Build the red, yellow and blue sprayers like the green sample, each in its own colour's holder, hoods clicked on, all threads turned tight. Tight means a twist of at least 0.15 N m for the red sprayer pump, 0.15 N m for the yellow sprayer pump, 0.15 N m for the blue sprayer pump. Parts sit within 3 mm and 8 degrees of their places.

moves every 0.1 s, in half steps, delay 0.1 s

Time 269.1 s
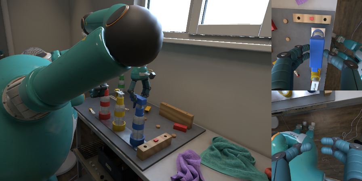C518 R466550384500600500558499418018t500481629i512517630m488517630e498498318 L508563422506600499424504435029t500523644i512477647m488477647e458515480

L500498502t500505501i500494500m500495500
L500484500t500506501
R502502502t500497500i500503500m500504500 L498468502i500497500
R517502506 L496458517
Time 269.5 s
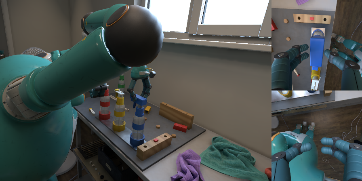C518 R466550384500600500558499418018t500481629i512517630m488517630e498498318 L508561422505600499424503435040t500528645i512471647m488472646e458514480

R536504513500498500500i500503500m500503500 L493456539500496500500
R566508526 L487466572500492502500
R591512537500496500500 L480480597500492502500
R608514542500494500500e522526515 L476490612500490502500
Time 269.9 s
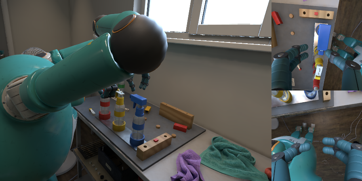C518 R476551388500600500559500419024t500478629i512520631m488520630e501501318 L506553433505600499427503432042t500529645i512471647m488471646e454510486

R615514546500494500500 L475494618501490504500
R615512544 L475492616501490504500
R615514544500496500500 L475494616501490504500
R615514544502494498500e521518540 L476494614500490502500
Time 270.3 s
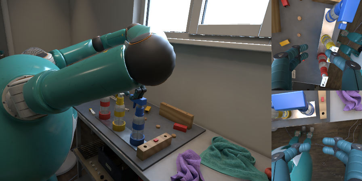C518 R501554397499600499561500421025t500478629i512520631m488520630e506507324 L500551459504600500432502427042t500529645i512471647m488471646e444511504

R613518544502494498500 L475494616500488502500e438490552
R602532541 L475492616500488502500e433482545
R587548535502496498500 L475490616500490502500e442488538
R564556524 L475494616501490504500
